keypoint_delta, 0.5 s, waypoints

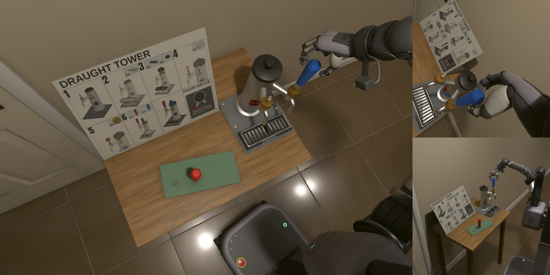R 289 524 353, 0 100 -1, -72 1 69, 37, tips 12 15 104, 20 64 105, 5 64 105, -9 34 54. Base. Camera 1668, 6 95 31, 100 -7 0

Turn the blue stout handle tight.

R500500501518501559483500443t500500500i500500500m500500500r500500501
